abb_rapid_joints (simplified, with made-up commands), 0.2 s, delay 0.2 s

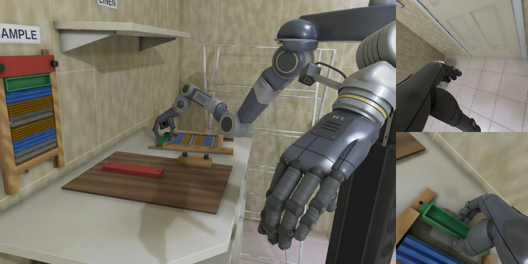R joints 69 42 18 62 16 -77 -48, 275 -725 25, 1 1 -100, 79 -61 0, 28, tips 15 23 124, 24 66 125, 6 66 125, -10 42 56, -22 42 51. L joints 46 63 -57 106 43 -97 34, 522 217 221, 0 0 -100, -100 0 0, 96, tips 15 12 123, 21 -106 124, 4 -106 125, -13 -107 122, -28 -104 102. Torso joints 630. Base. Camera 817 430 426, -51 -81 -28, -85 52 4
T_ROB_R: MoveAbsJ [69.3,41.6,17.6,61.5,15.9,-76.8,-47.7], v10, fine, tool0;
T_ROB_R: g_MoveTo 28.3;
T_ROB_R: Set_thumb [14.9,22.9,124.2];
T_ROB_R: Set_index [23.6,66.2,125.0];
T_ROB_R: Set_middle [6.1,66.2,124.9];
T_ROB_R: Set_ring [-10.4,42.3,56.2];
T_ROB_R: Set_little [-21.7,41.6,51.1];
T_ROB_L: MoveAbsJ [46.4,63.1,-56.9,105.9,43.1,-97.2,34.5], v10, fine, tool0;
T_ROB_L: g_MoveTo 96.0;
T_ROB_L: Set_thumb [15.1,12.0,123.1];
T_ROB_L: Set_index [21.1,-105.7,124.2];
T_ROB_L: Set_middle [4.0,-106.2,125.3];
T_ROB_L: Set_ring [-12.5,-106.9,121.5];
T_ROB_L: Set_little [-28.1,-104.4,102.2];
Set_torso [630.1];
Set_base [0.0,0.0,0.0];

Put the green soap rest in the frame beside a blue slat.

T_ROB_R: MoveAbsJ [69.3,44.8,15.6,58.7,11.2,-80.0,-44.4], v80, fine, tool0;
T_ROB_R: g_MoveTo 39.8;
T_ROB_R: Set_thumb [14.9,16.9,124.2];
T_ROB_R: Set_index [23.6,73.2,125.1];
T_ROB_R: Set_middle [6.1,73.7,125.0];
T_ROB_R: Set_ring [-10.5,42.5,57.6];
T_ROB_R: Set_little [-21.3,41.6,51.0];
Set_base [-0.2,0.0,0.0];
